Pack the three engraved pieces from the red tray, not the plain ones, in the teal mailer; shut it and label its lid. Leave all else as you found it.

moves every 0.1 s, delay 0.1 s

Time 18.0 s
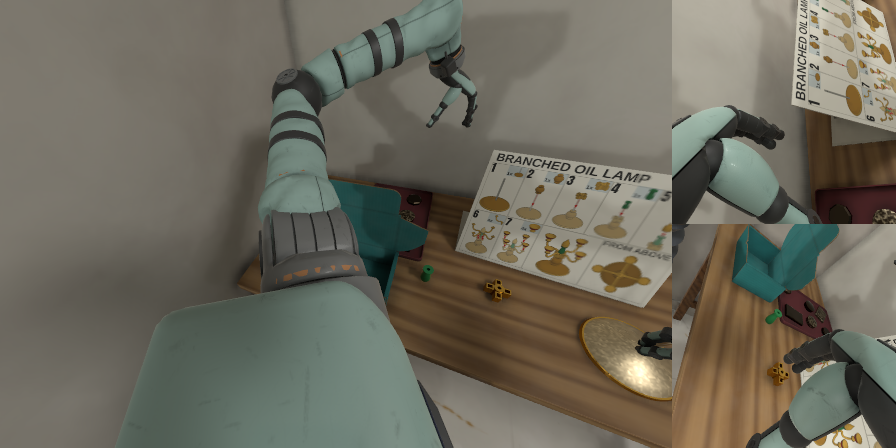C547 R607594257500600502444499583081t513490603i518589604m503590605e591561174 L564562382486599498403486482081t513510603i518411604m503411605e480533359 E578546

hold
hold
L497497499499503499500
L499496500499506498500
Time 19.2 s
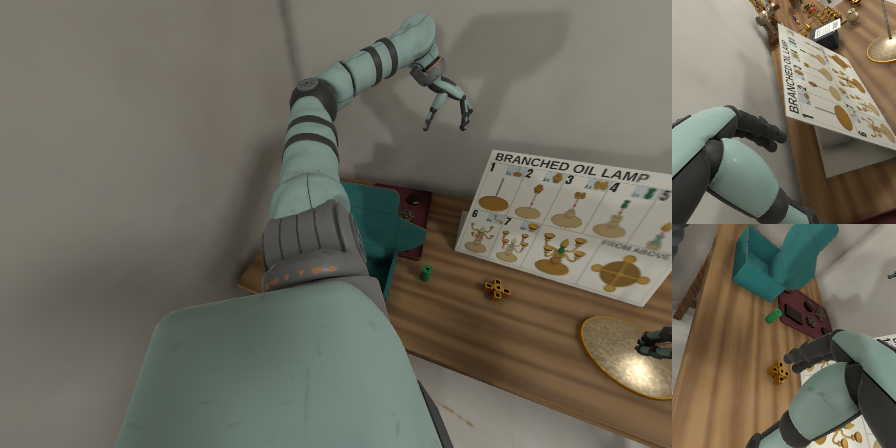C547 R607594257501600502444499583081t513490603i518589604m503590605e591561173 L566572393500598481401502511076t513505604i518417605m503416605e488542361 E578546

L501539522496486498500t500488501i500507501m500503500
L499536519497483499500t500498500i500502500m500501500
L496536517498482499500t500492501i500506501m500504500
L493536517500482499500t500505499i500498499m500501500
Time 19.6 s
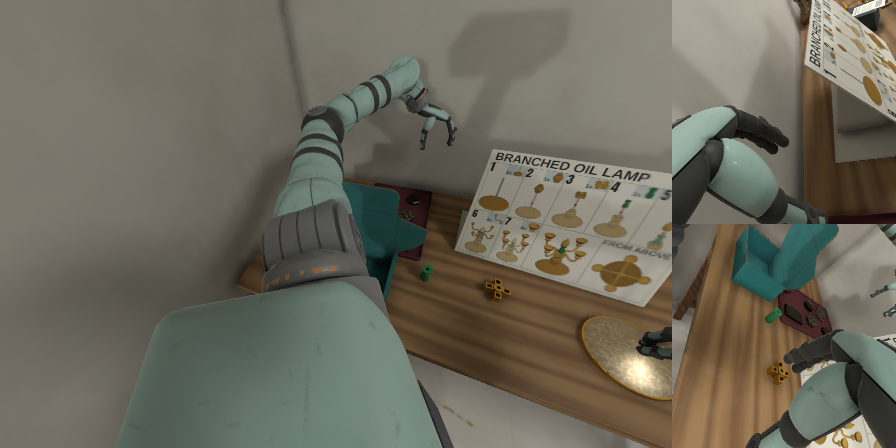C547 R607594257501600502444499583081t513490603i518589604m503590605e591561173 L567590403508597476401504487066t513498605i518422606m504418605e488552361 E578546

L490538516501482500500
L486538516502483500500
L481538514504483501500i500498500
L476538511506484503500
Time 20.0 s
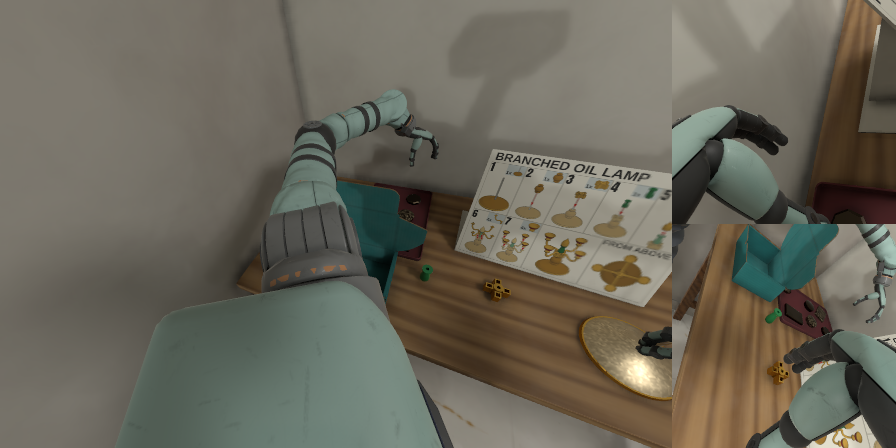C547 R607594257500600502444499583081t513490603i518589604m503590605e591561173 L562608410513597481408504461071t513502604i518419605m504419605e482558361 E578546

L471536508507486505500
L467534506508488506500
L465531504508491507500
L465527502508493508500e491485499
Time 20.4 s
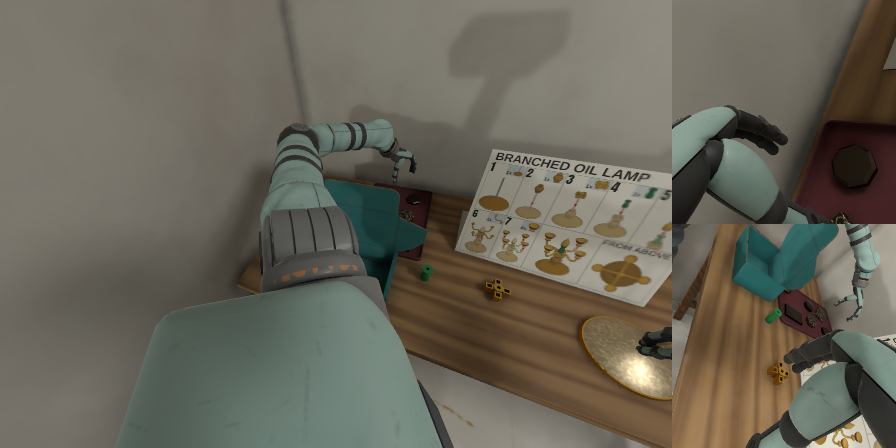C547 R607594257500600502444499583081t513490603i518589604m503590605e591561173 L548624415507600494417502445071t513502604i518419605m504419605e474556360 E578546

L472519501507494507500e496486500
L481511499504496504500e498491500
L490504498502499502500
hold
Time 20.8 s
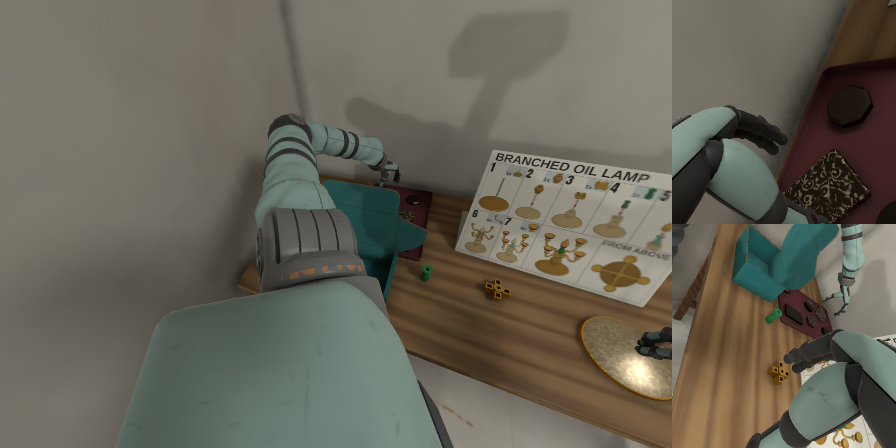C547 R607594257500600502444499583081t513490603i518589604m503590605e591561173 L539631415500600501420500440071t513502604i518419605m504419605e472551359 E578546

L499498499
hold
L499499499
L499504499501500501500
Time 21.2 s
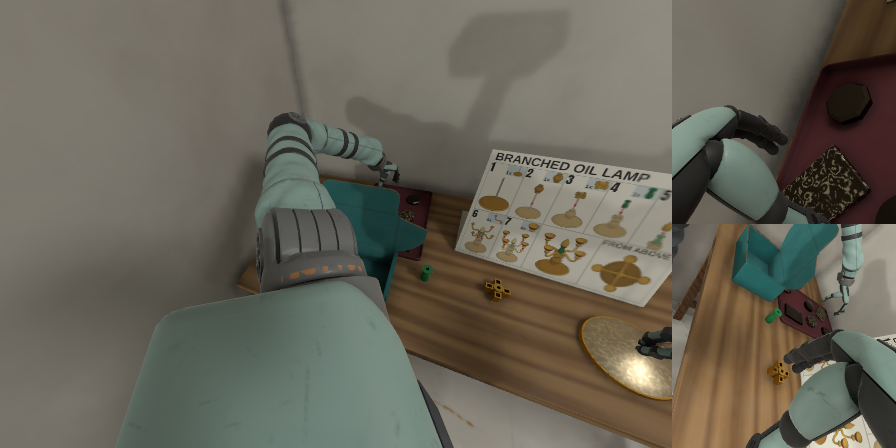C547 R607594257501600502444499583081t513490603i518589604m503590605e591561173 L539631415499600501420500440071t513502604i518419605m504419605e472551359 E578546

L500510499502500502500t500497500i500503500m500503500
L501517498503500502500t500495500i500505500m500505500
L501523498503500502500t500495500i500505500m500505500
L500521498t500495500i500505500m500505500
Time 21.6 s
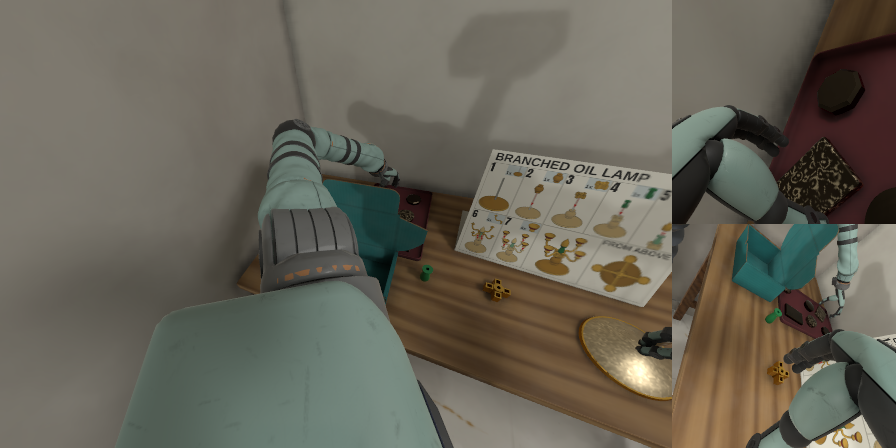C547 R607594257501600502444499583081t513490603i518589604m503590605e591561174 L539640416496600505420500440063t513498604i518423605m504423605e474557360 E578546

L499514499501500501500t500495500i500505500m500505500
L499507499t500495500i500505500m500505500
L499503498t500495500i500499500m500499500
Lt500493500i500504500m500502500
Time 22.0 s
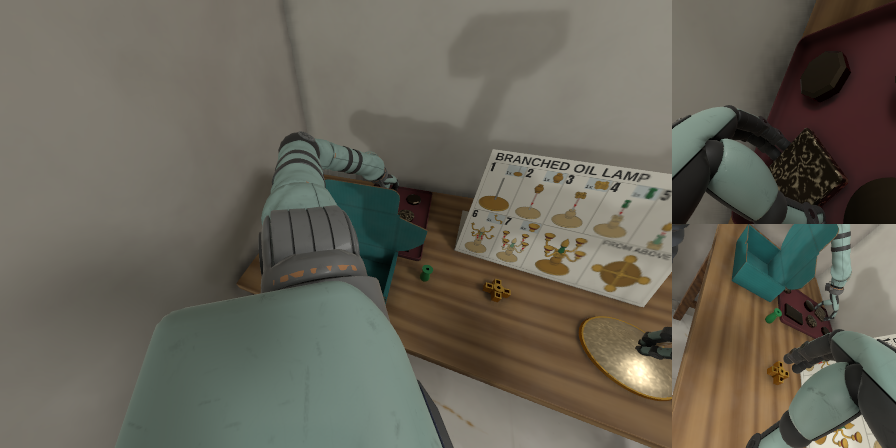C547 R607594257501600502444499583081t513490603i518589604m503590605e591561173 L539645416495600505420499440056t513495604i518427605m504426605e475561359 E578546

L499499499t501485500i500509500m500505500
L499499499t501479498i500515499m500509499
hold
Lt501479497i499514499m500509499
L499498499
L499494499t502479497
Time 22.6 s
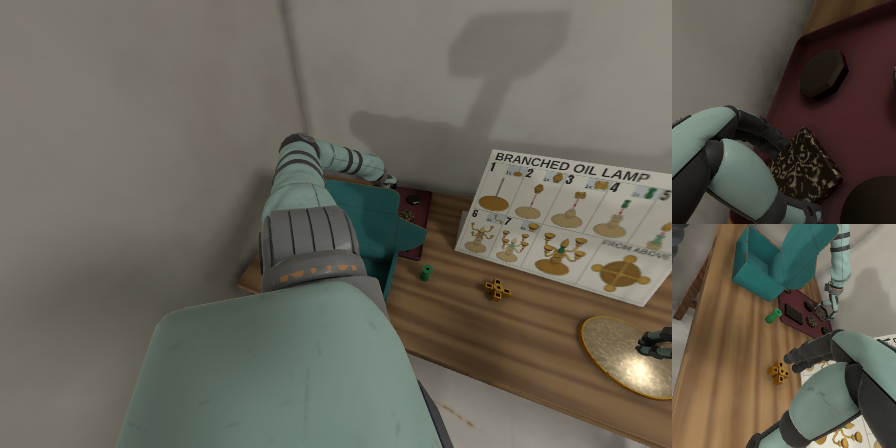C547 R607594257500600502444499583081t513490603i518589604m503590605e591561174 L539645416495600505420499440053t513493605i518428605m504427605e475562359 E578546

L499488499
L496477498499501500500
L490467496498503502500
L480462493496506505500
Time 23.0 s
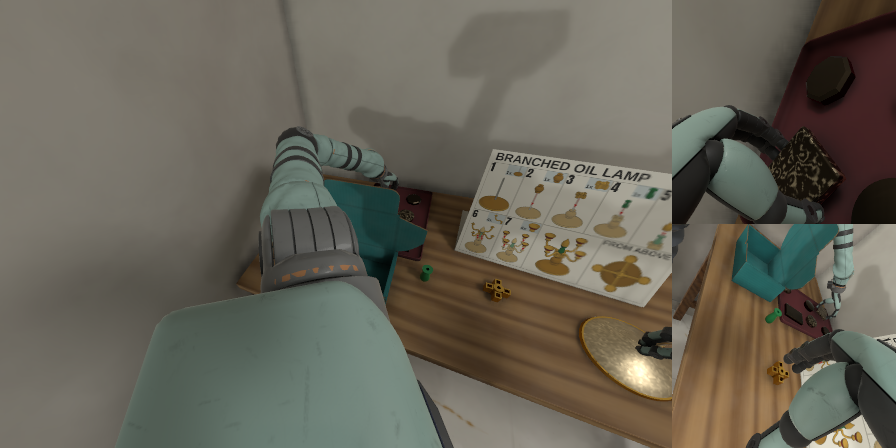C547 R607594257500600502444499583081t513490603i518589604m503590605e591561173 L538638415495600504419498441053t514493605i517428605m503427605e473553359 E578546

L472461491493509508500
L468465489491512509500
L466469488491513510500e483485494
L465472488491513511500e477499493
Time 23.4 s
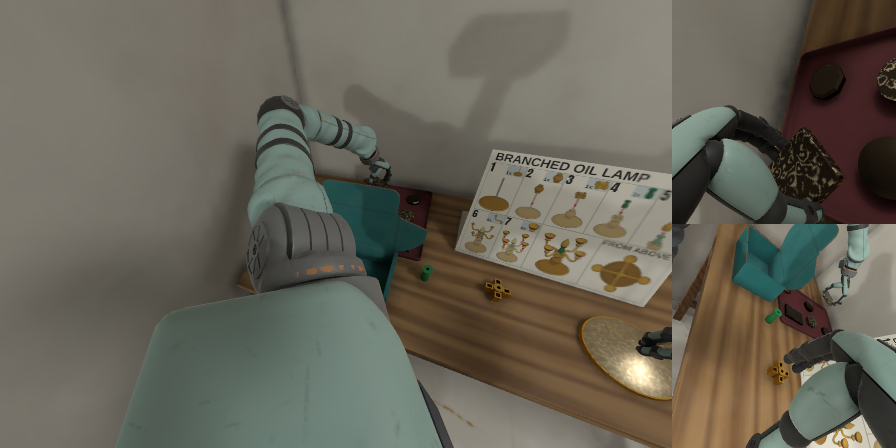C547 R607594257500600502444499583081t513490603i518589604m503590605e591561174 L526623412483598496412483455053t514493605i517428605m503427605e467540357 E578546

L464474488492513511500e476509494
L463476488493513512500t500479497e478510493
L461477486493513512500e480511493
L459478484495512512500e477514491
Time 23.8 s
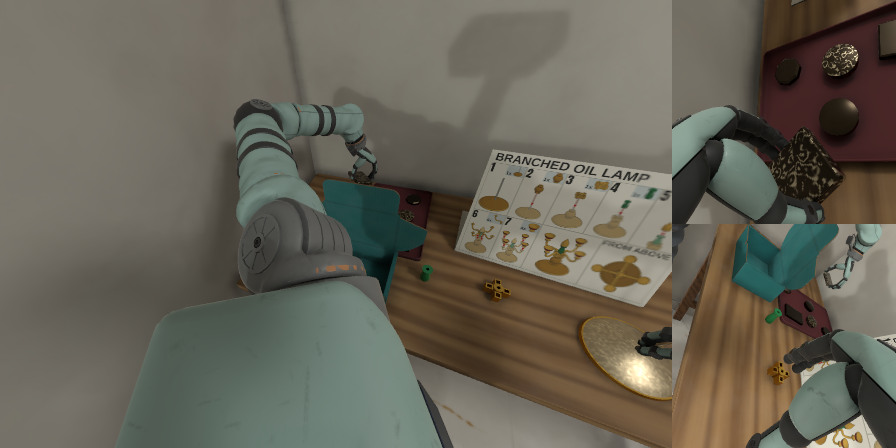C547 R607594257500600502444499583081t513490603i518589604m503590605e591561173 L510613407465593490410464476053t514493604i517428605m503427605e456544354 E578546

L456479482496511511500e474515488
L454481479498509508500e468519482
L452485476500507505500e464525476
L451488473502504502500e462532469
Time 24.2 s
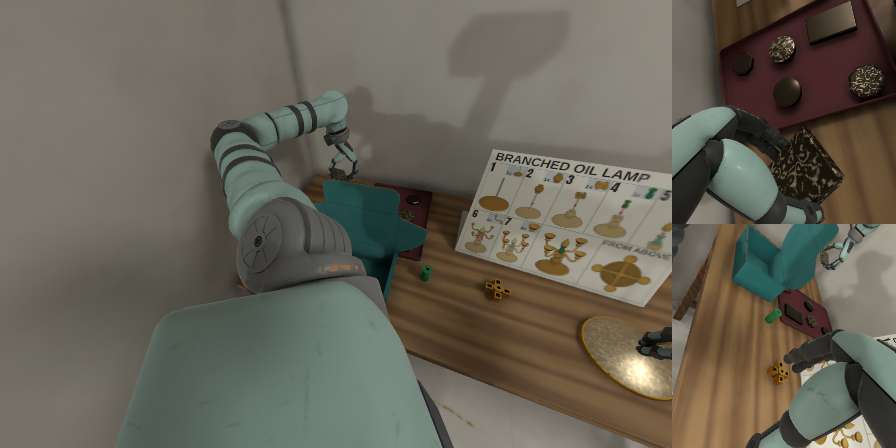C547 R607594257500600502444499583081t513490603i518589604m503590605e591561173 L490605399452588494413452492053t513493604i517428605m503427605e440553345 E578546

L452492471504500498500e461531462
L454497469505497494500e462525455
L456501467507495491500e466527448
L460504468508493488500
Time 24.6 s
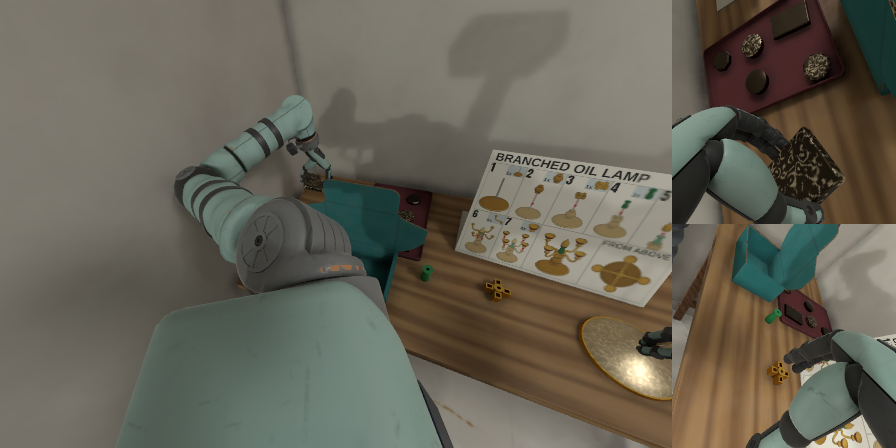C547 R607594257500600502444499583081t513490603i518589604m503590605e591561174 L470603387458591500410458488053t513493604i517428605m503427605e424566325 E578546

L464506469509492487500
L469509471509492487500
L474510471510493487500
L479511469510495487500e509539443
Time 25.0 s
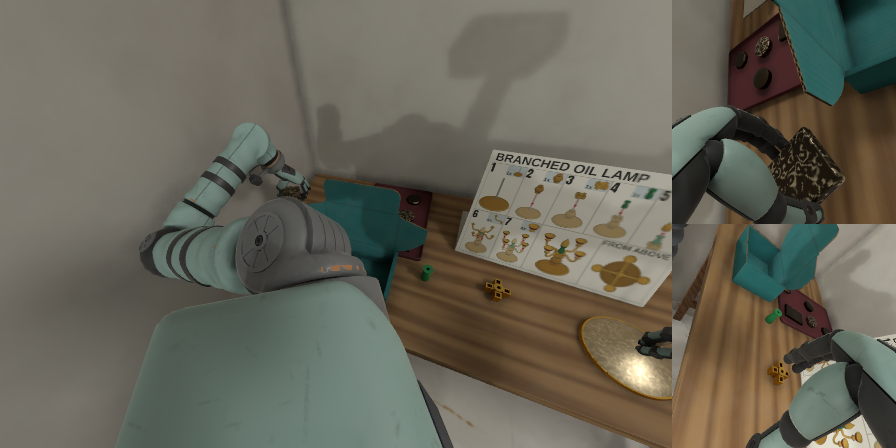C547 R607594257500600502444499583081t513490603i518589604m503590605e592561174 L456607374477597511406480472053t513493604i517428605m503427605e418582298 E578546

L485512466510498487500t499479498i500514499
L495514462508503488500
L507514460506508489500
L519513462503512491500
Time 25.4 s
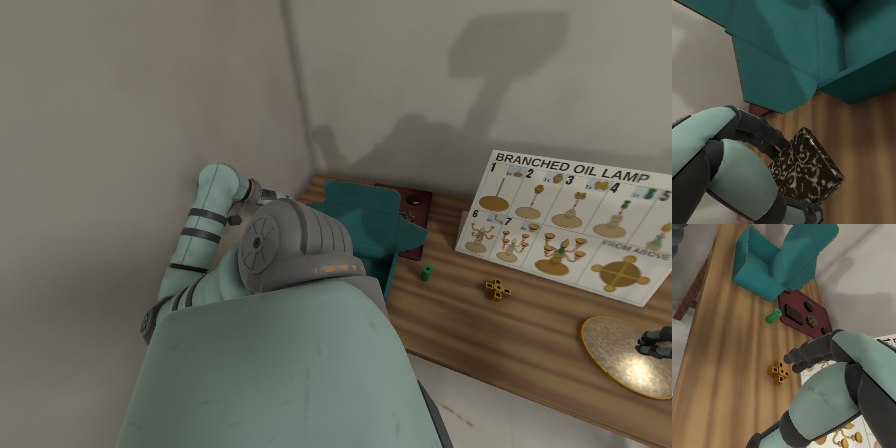C547 R607594258501600502444499583081t513490603i518589604m503590605e592561174 L453613359496597525404503472053t512493605i518428605m503427605e426595275 E578546

L528511467500516493500e503497474
L534508472498518497500e489481487
L537506476496519499500t502478497e483477500
L538505478495519500500e487486510
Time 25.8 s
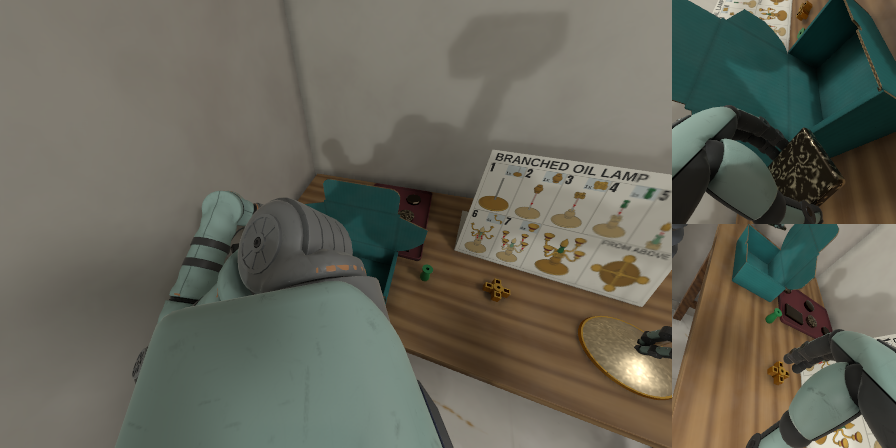C547 R607594258501600502444499583081t513490603i518589604m503590605e591561175 L466618346509596525401511495053t511493605i518428605m503427605e424591268 E578546

L538504481495518502500
L539503483496518503500
L539503484496519503500
L538502486496518504500
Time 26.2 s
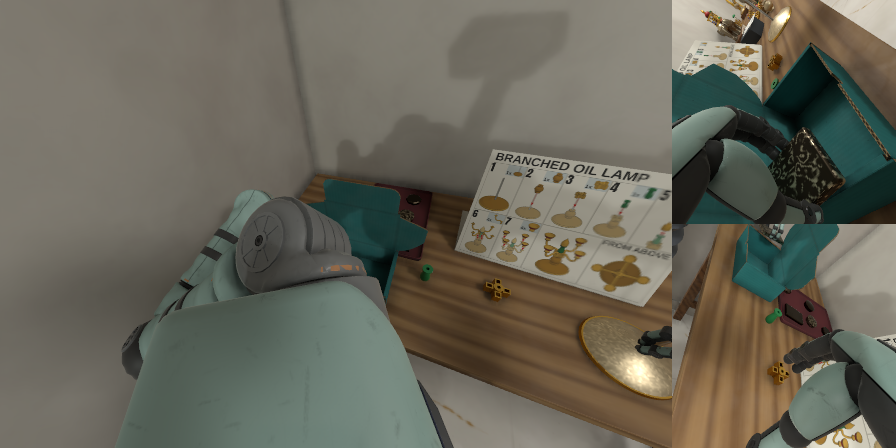C547 R607594258501600502444499583081t513490603i518589604m503590605e591561174 L483620337512598516403508522053t512493605i518428605m503427605e422590278 E578546

L538502487496517505500e503505545
L537501487497517506500e506506547
L535500488498516506500
L527500491498513504500
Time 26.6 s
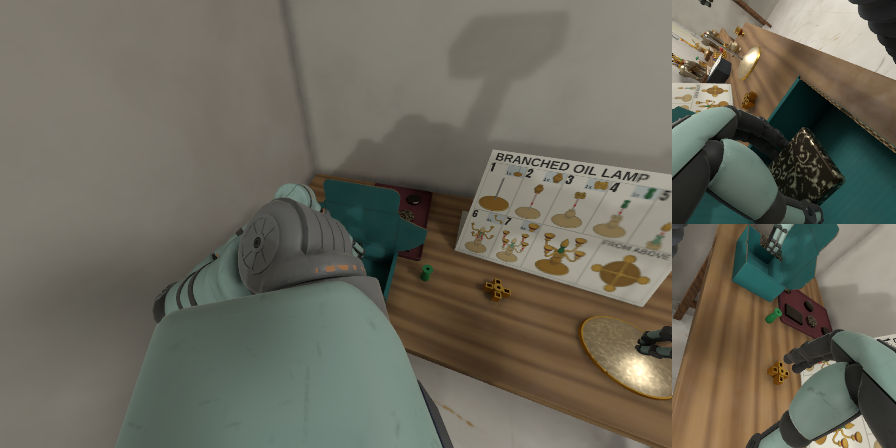C547 R607594258501600502444499583081t513490603i518589604m503590605e591561174 L500622331506599508412502547053t512493605i518428605m503427605e425593298 E578546

L518499494498509502500
L508498496
L501498497500501500500
L499498498
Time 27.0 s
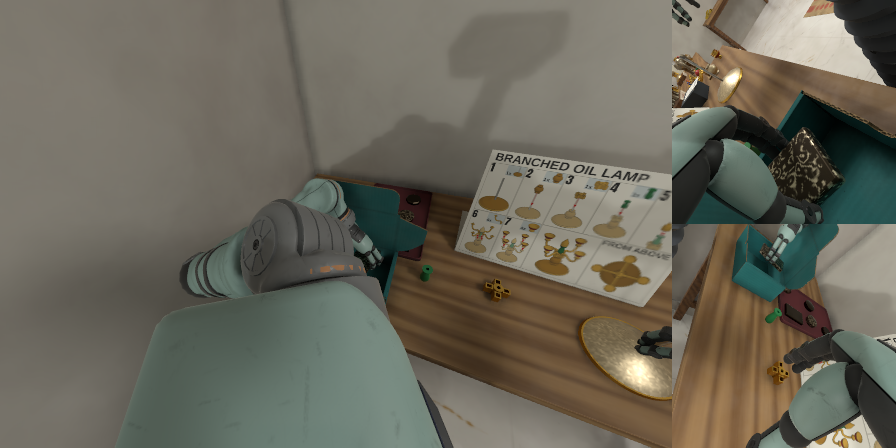C547 R607594257501600502444499583081t513490603i518589604m503590605e591561174 L507623329503600505417500556053t512493605i518428605m503427605e426592306 E578546

hold
hold
hold
L500498500
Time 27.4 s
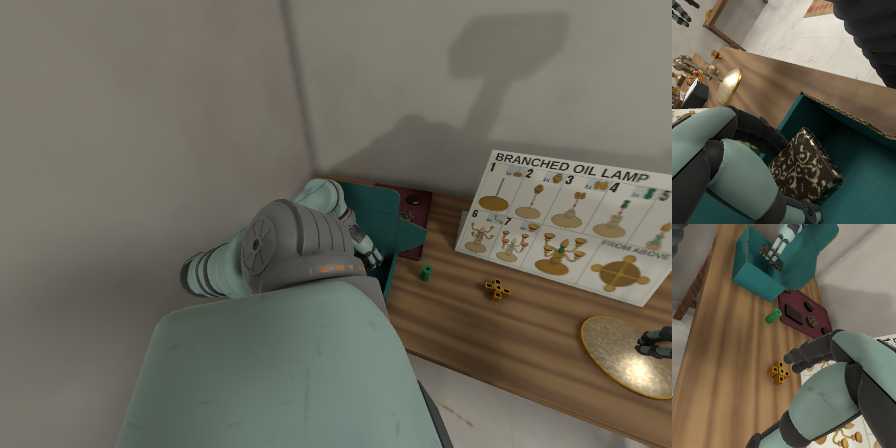C547 R607594258500600502444499583081t513490603i518589604m503590605e591561174 L507623329503600505417500556053t512493605i518428605m503427605e427593306 E578546

Lt503478497
hold
hold
L500503499
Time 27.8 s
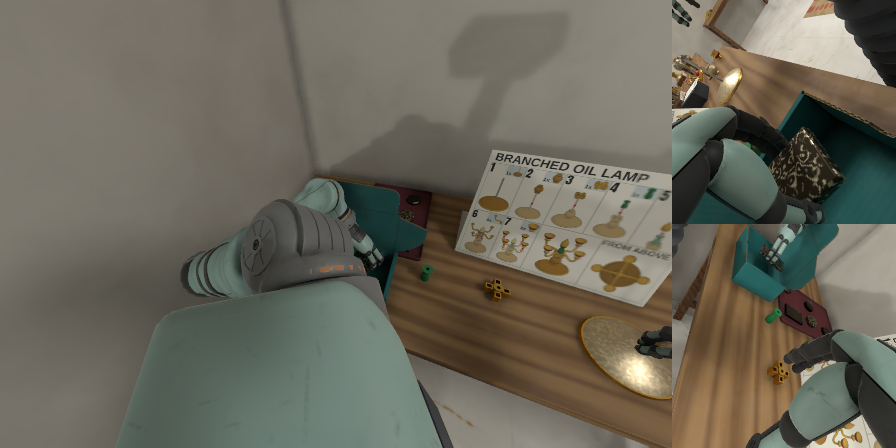C547 R607594257501600502444499583081t513490603i518589604m503590605e591561174 L507623329504600505417500556053t514493605i518428605m503427605e427593306 E578546

L500508499501499500500
L500517499e507515486
L500526499500499499500
L500531499t500478497
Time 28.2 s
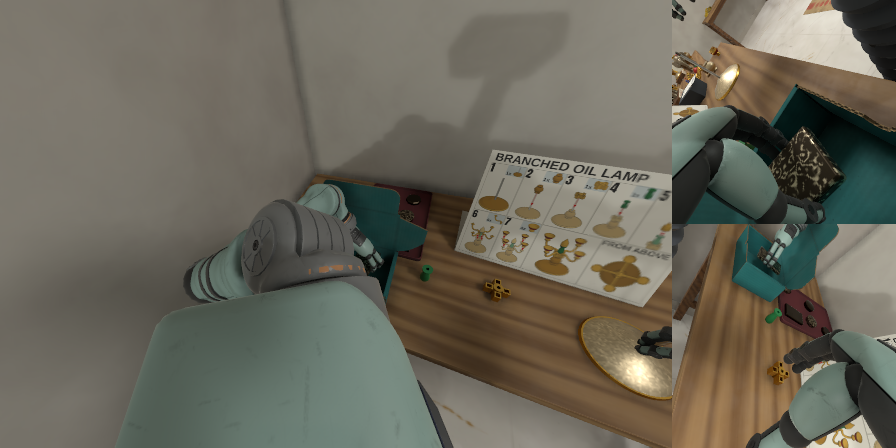C547 R607594257501600502444499583081t513490603i518589604m503590605e591561174 L508629329504600506417500555053t514493605i518428605m503428605e430599301 E578546

L499532499t500484498i500510499m500506499
L499526499t500494500i500504500m500502500e511515485
L499518499t500501500i500499500m500499500
L499510499t500501500i500499500
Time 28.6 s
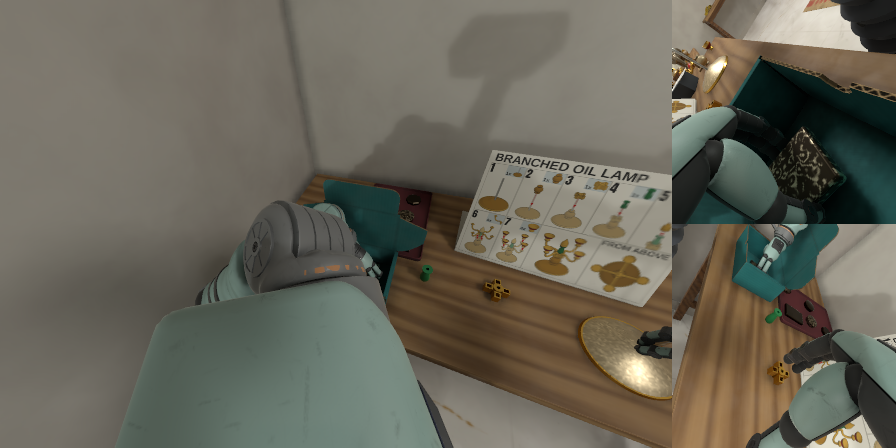C547 R607594258500600502444499583081t513490603i518589604m503590605e591561174 L508643329504600506417501555054t514494605i518428605m503427606e434605294 E578546

L499504499t500501500i500498500m500498500
L499501499t500502500i500498500m500497500
Lt500505500i500495500m500495500
L500497499
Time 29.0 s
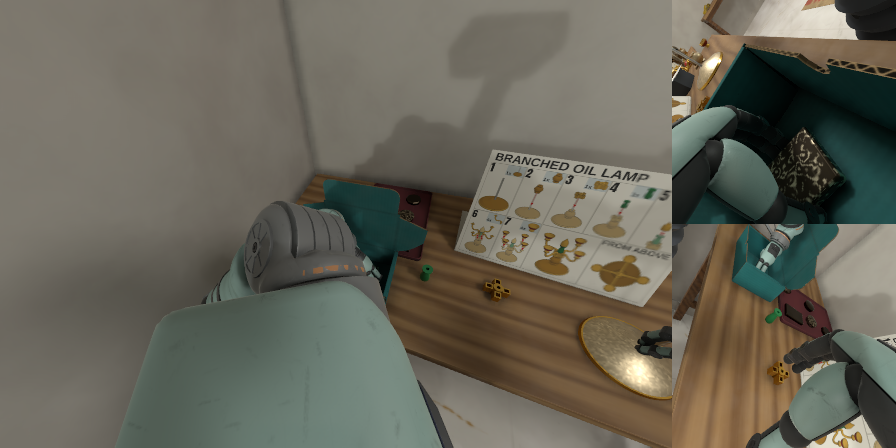C547 R607594258501600502444499583081t513490603i518589604m503590605e591561174 L508645329504600506417500555059t514497605i518426605m503424606e435605293 E578546

L500493499t499503500i500496500
L499483499
L499472499
L498462499e488483517
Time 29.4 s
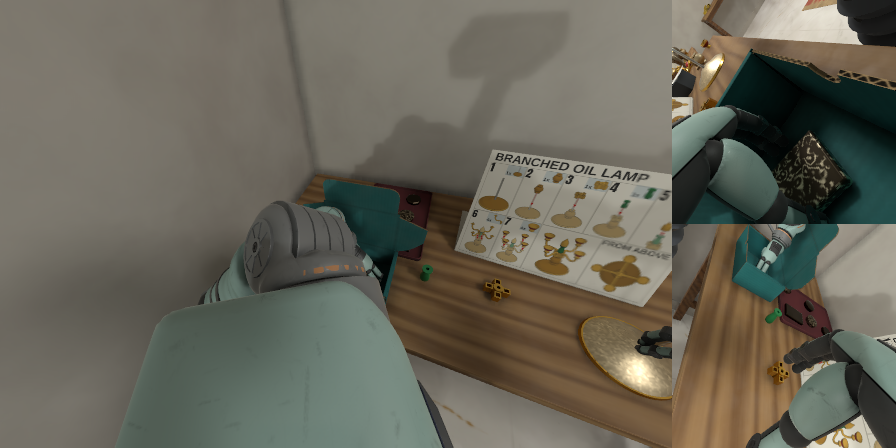C547 R607594258500600502444499583081t513490603i518589604m503590605e591561174 L507640329504600506417500555067t513500605i518421605m503421606e432602297 E578546

L496457500501499500500e486481516
L487464503503495498500
L476476507504492496500i500501500
L465487511506489495500
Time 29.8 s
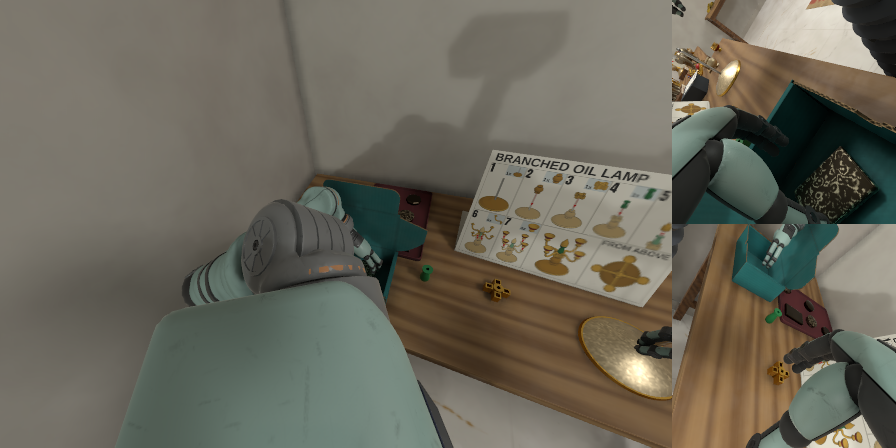C547 R607594257500600502444499583081t513490603i518589604m503590605e591561174 L504625331505599509414500551067t513500605i518421605m503421606e425594296 E578546

L457495514507486494500e494498448
L454498515508485494500
L454498517509484495500
L455497519510484496500
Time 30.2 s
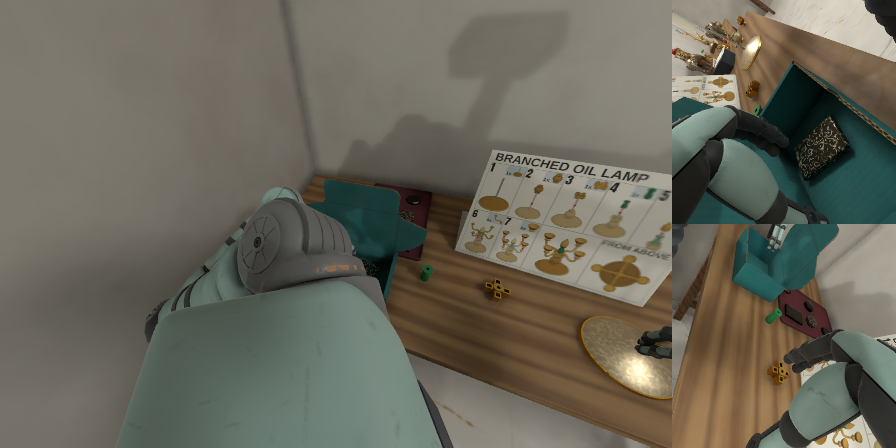C547 R607594258500600502444499583081t513490603i518589604m503590605e591561175 L486622338511597522405504532067t513501605i518422605m503421606e424592276 E578546

L455496521510485496500
L456494523510485497500e496488482
L458491526511485499500t500501500i500499500m500499500e489479490
L462487531511486500500e492487499
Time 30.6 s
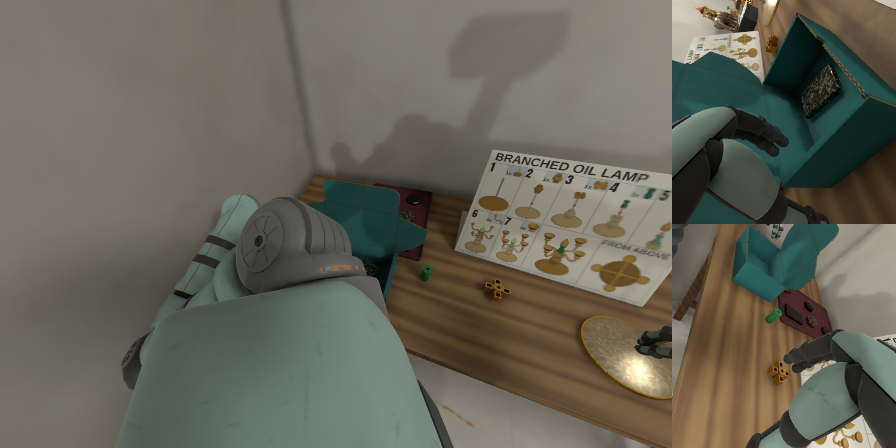C547 R607594258500600502444499583081t513490603i518589604m503590605e591561174 L466620349510592538401507510067t513501605i518422605m503421606e422587267 E578546

L468484535510487500500i500499500
L479479539508490501500i500499500
L490475542506493502500
L504472542504497503500e496502542
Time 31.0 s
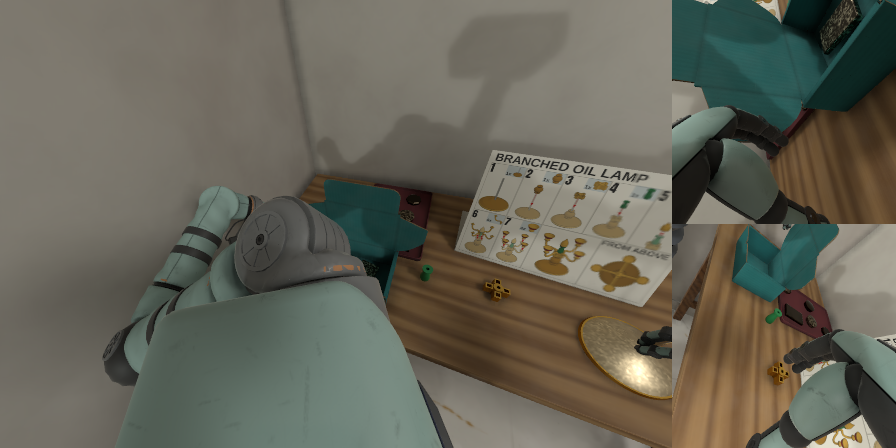C547 R607594258501600502444499583081t513490603i518589604m503590605e592561175 L455612366502586551400506494069t513502605i518420605m503420606e419585277 E578546

L516470539501500503500e503509551
L525470536499503503500e504502556
L531470532498506503500e504491558
L535470528497508504500e503480556
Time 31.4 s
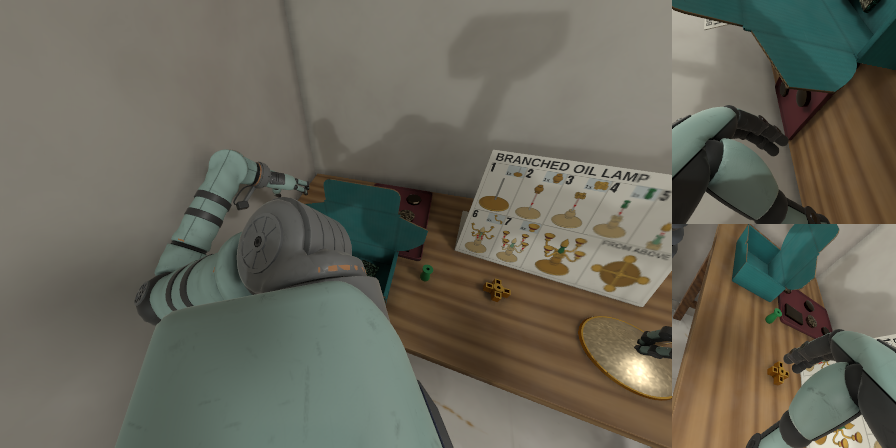C547 R607594258501600502444499583081t513490603i518589604m503590605e591561174 L463600383499586550400501496069t513502605i518420605m503420606e420584301 E578546

L538471525496509504500e505471555
L539473523495509504500e513475554
L540474522495509504500e521479553
L543476521495510504500e524474550
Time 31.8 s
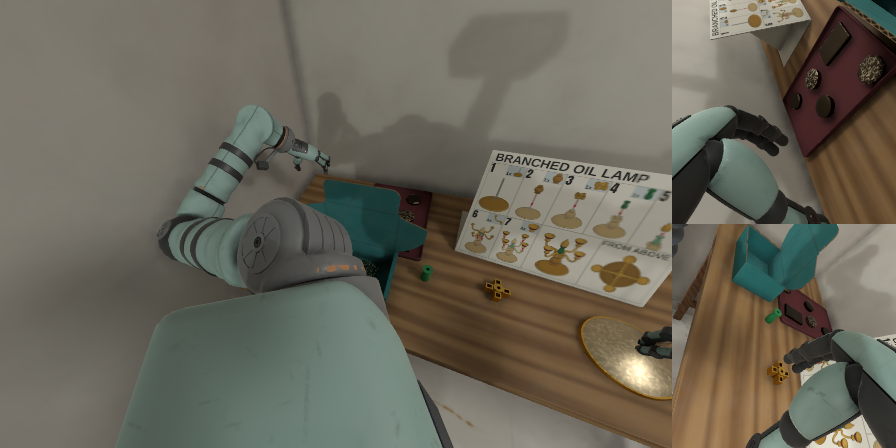C547 R607594257501600502444499583081t513490603i518589604m503590605e592561174 L481589394500590543401495511069t513502605i518420605m503420606e426573325 E578546

L544477520495510504500e527468547
L545480518495510505500e532469543
L546482517495509505500
L548486515495508504500
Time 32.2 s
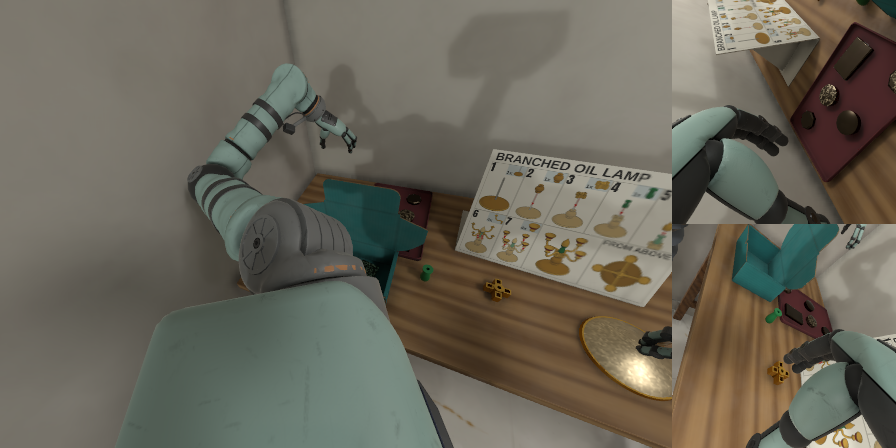C547 R607594257501600502444499583081t513490603i518589604m503590605e591561174 L501580403499594535404489527069t513502605i518420605m503420605e440558345 E578546

L550492513494507504500
L550500509493504504500
L549507505493502504500
L546517500494499502500
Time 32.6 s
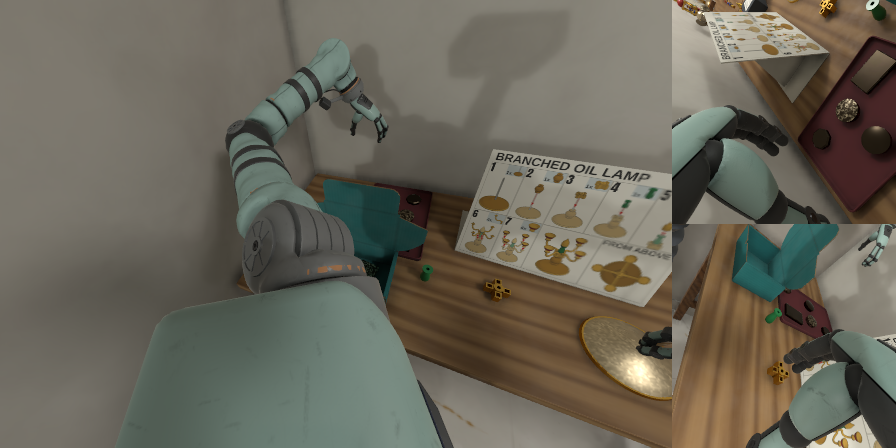C547 R607594257501600502444499583081t513490603i518589604m503590605e591561173 L523579408494597524408486536069t513502605i518420605m503420605e461546356 E578546

L541525495494495501500
L534533489494492499500
L528538485494490498500e512503503
L521542481495488497500e504508502
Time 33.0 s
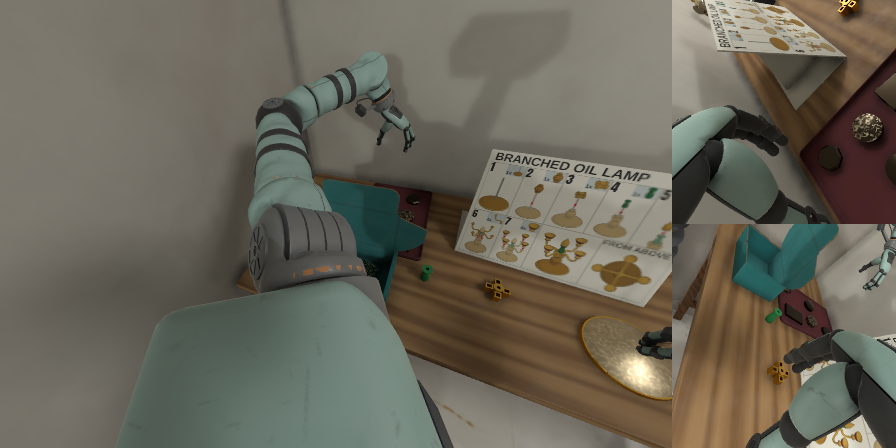C547 R607594257501600502444499583081t513490603i518589604m503590605e591560173 L541591405490599514405487529069t513501605i518420605m503420605e471544359 E578546

L517545479495487496500e498514500
L513547477495487494500e495519500
L510547476496486494500
L508547475497486494500
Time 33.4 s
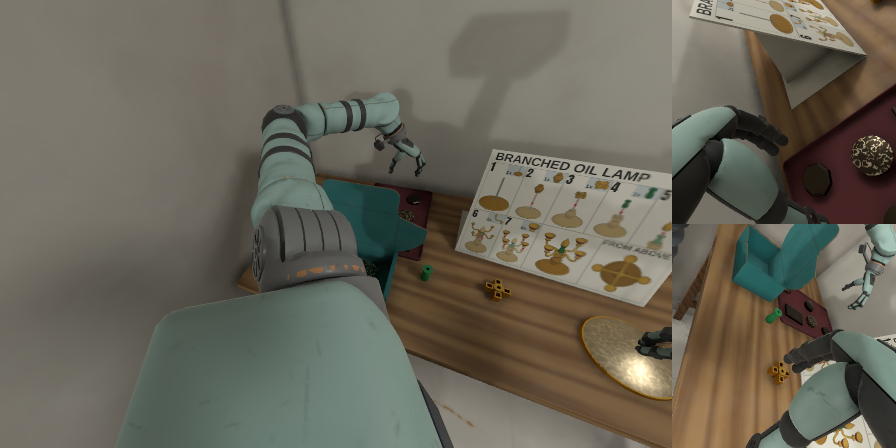C547 R607594257501600502444499583081t513490603i518589604m503590605e591561173 L548612396493600505401493511069t513501605i518420605m503420605e469550359 E578546

L505544475498486494500
L503534479499489496500
L501523485499493497500
L500510491
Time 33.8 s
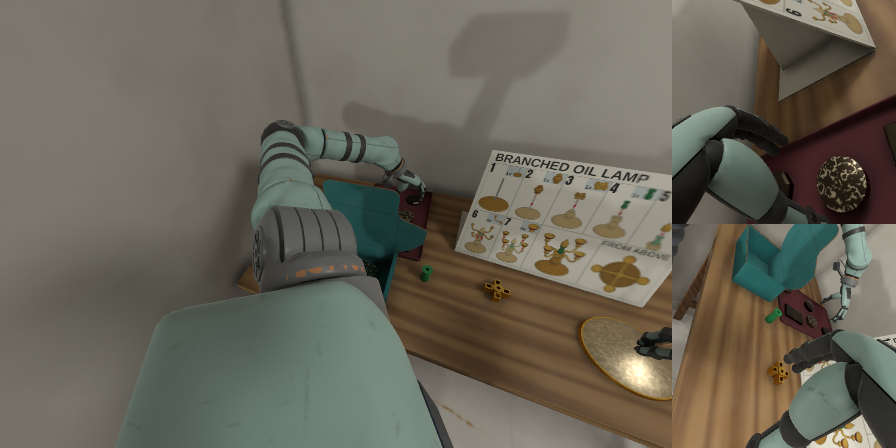C547 R607594257501600502444499583081t513490603i518589604m503590605e591561174 L551629388499600502400499492069t513501605i518420605m503420605e468555358 E578546

L500502496499499499500
hold
hold
hold
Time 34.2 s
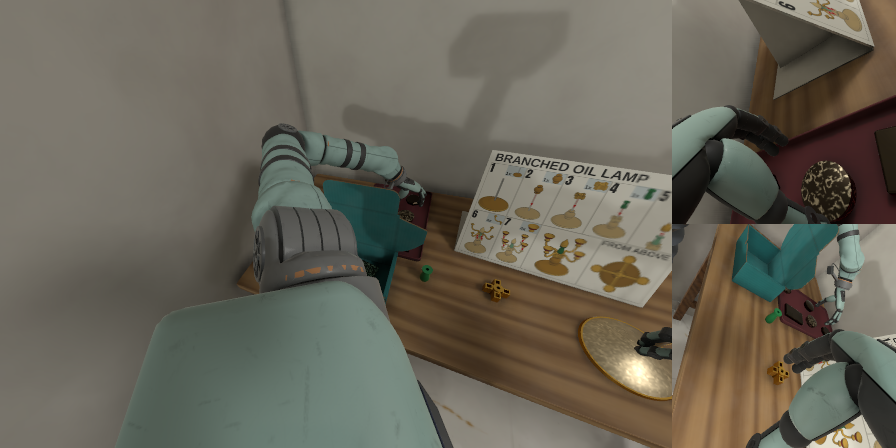C547 R607594257501600502444499583081t513490603i518589604m503590605e591561174 L551631387500600501401500490069t513502605i518420605m503420605e468556358 E578546

hold
L498497498
hold
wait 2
Le505493502
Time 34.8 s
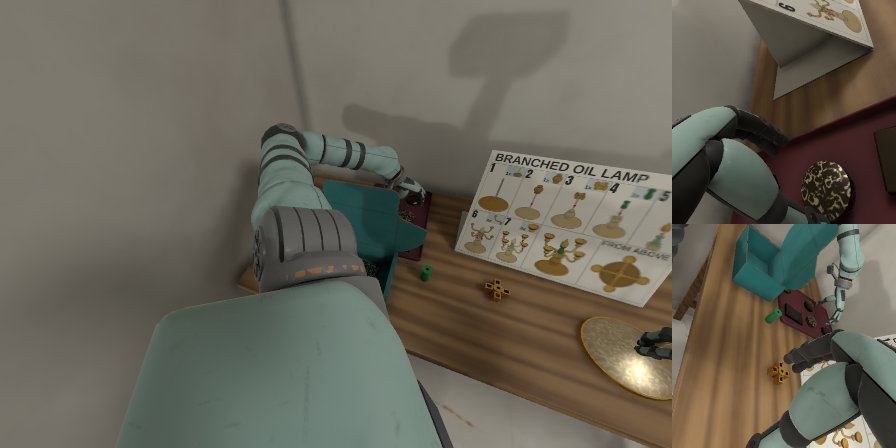C547 R607594257501600502444499583081t513490603i518589604m503590605e591561174 L551631386500600501400500490069t513502605i518420605m503420605e468556358 E578546

Le511484504
Le512481503
Le511482502
hold
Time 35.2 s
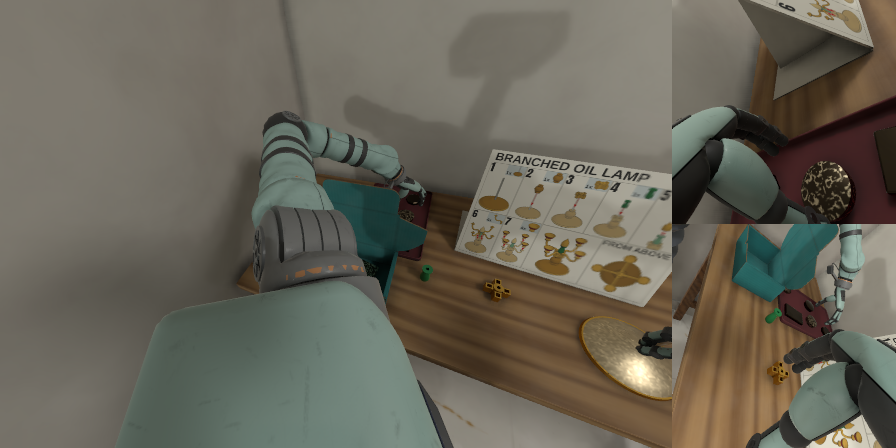C547 R607594257501600502444499583081t513490603i518589604m503590605e591561174 L551631386500600501401500490069t513501605i518420605m503420605e472547359 E578546

hold
Le504499501
hold
hold
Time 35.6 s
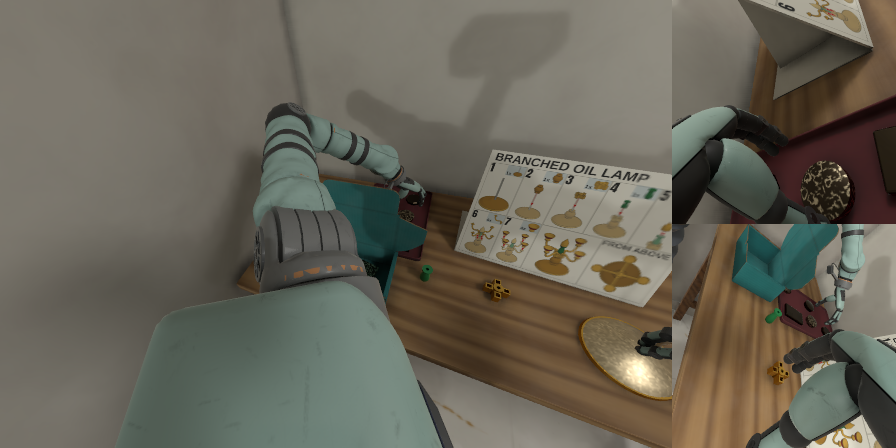C547 R607594257501600502444499583081t513490603i518589604m503590605e591561174 L551631386500600501401500490069t513501605i518420605m503420605e473546359 E578546

L499504499
L498511499t500498500i500503500m500502500
L498519499501499500500t500496500i500505500m500505500
L498524499t500496500i500505500
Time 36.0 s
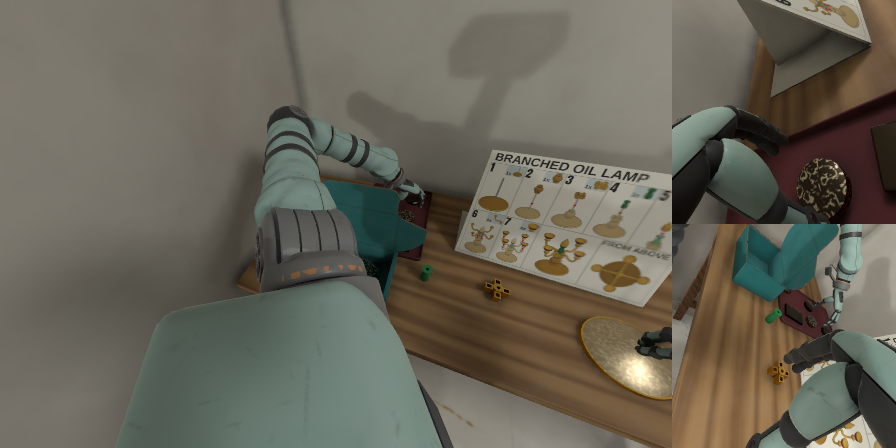C547 R607594257500600502444499583081t513490603i518589604m503590605e591561174 L551635387500600501401500490067t513500605i518422605m503421605e473551360 E578546

L498521499t500496500i500505500m500505500
L498515499t500496500i500505500m500505500
L498508499t500496500i500505500m500505500
L499503498t500496500i500499500m500505500
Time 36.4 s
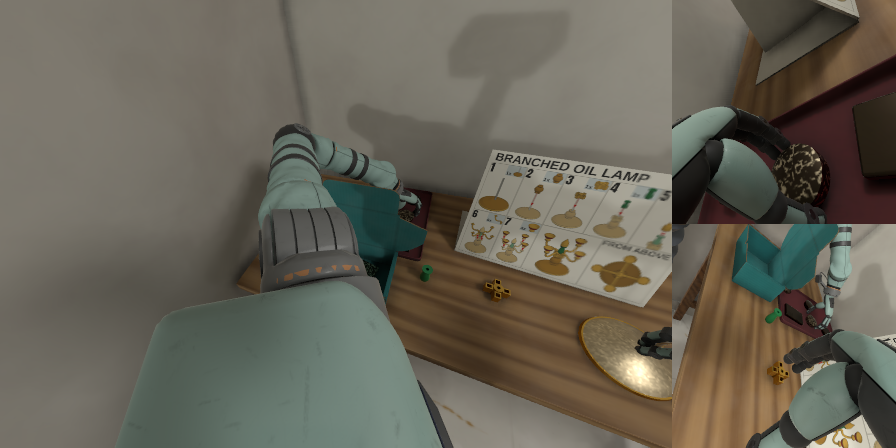C547 R607594257501600502444499583081t513490603i518589604m503590605e591561173 L550644386500600501401500489055t513496605i518428605m503428606e473558359 E578546

Lt500496500m500505500
L499498499t500501500m500505500
Lt500494500i500506500m500502499
Lt500485499i500512500m500504499
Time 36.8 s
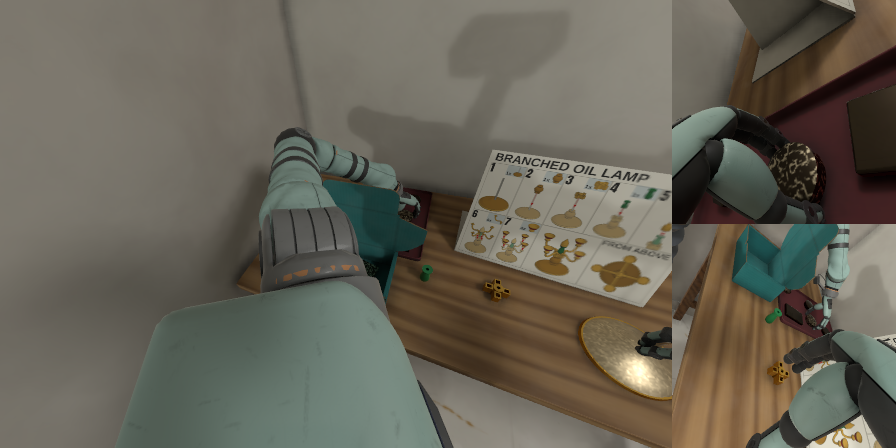C547 R607594257501600502444499583081t513490603i518589604m503590605e591561174 L550645387500600502401500489053t513495605i518426605m503431606e473559359 E578546

L499498499t501477497i500515498m500505498
Lt501480498i499512499m500507499
Lt501479497i499514498m500510498
hold
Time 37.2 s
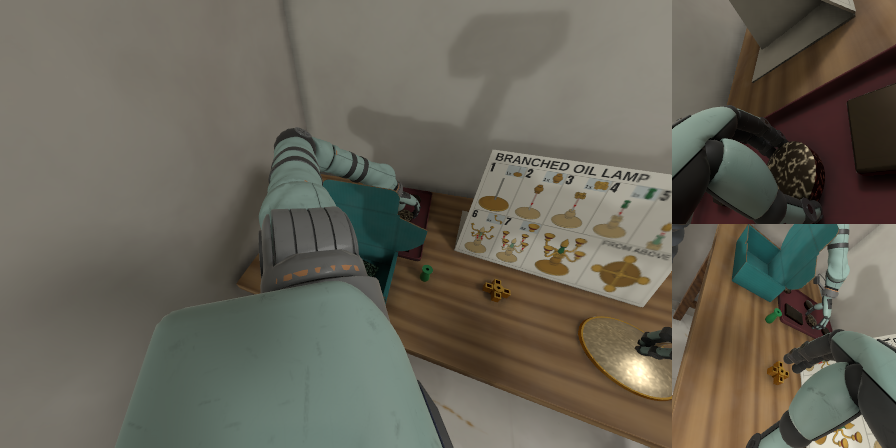C547 R607594257500600502444499583081t513490603i518589604m503590605e591561174 L550645387500600501401500489048t513491605i518431605m503431605e473559359 E578546

L499497499
L499495499
L499488498
L497481498
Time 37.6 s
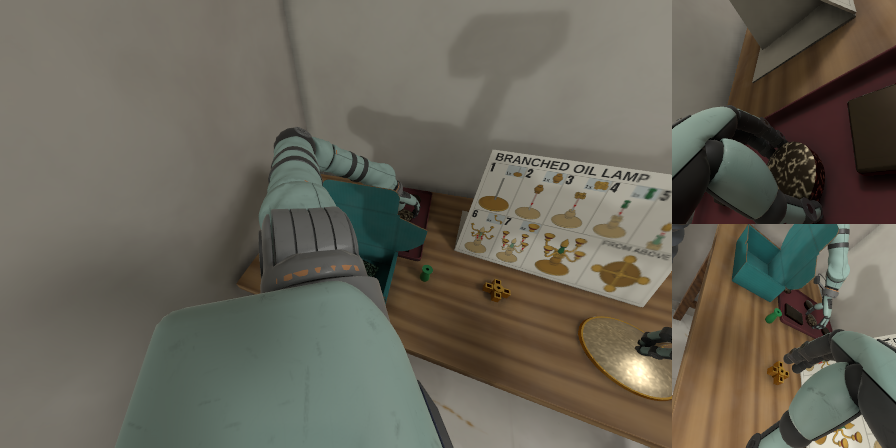C547 R607594257500600502444499583081t513490603i518589604m503590605e591561173 L550644386500600501401500489047t513491605i518431605m503432605e473557359 E578546

L488473498498501503500
L477468498496502506500
L466471496495503509500
L458477493494504512500e484475493
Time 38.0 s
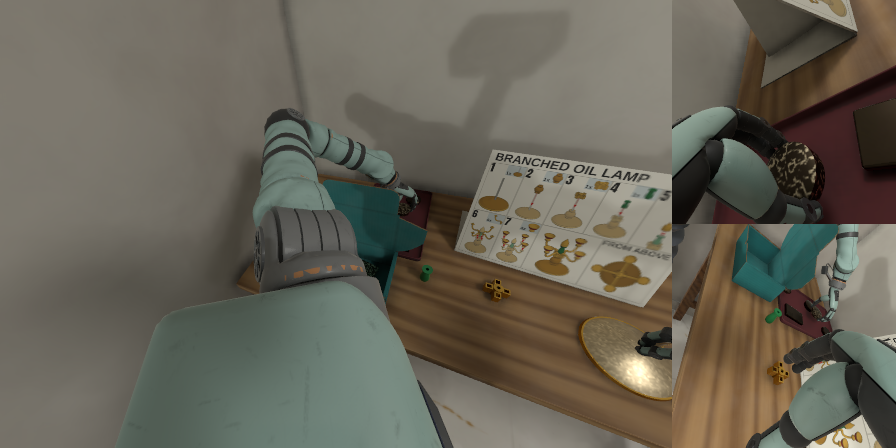C547 R607594257500600502444499583081t513490603i518589604m503590605e591561173 L543633386493600498401493491047t513491605i518431605m503432605e469543358 E578546

L452482492493505514500e475492492
L448485493493505515500e469505491
L448487494493505515500e469512490
L447490494493506515500e473513490
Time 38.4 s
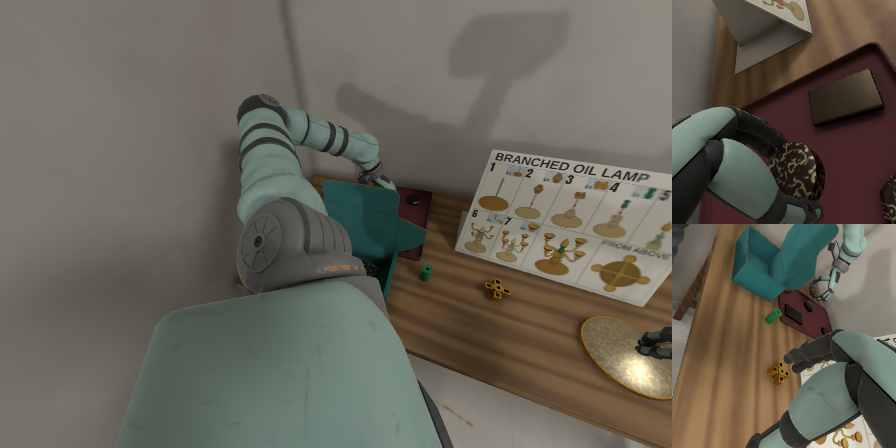C547 R607594257500600502444499583081t513490603i518589604m503590605e591561174 L522626383473596489404473500047t513491605i518431605m503432605e456543354 E578546

L447491493494505514500e473514488
L448491492496504513500t499479496m501509498e471515485
L447492491498503510500e470517482
L446493491500501508500e466520476
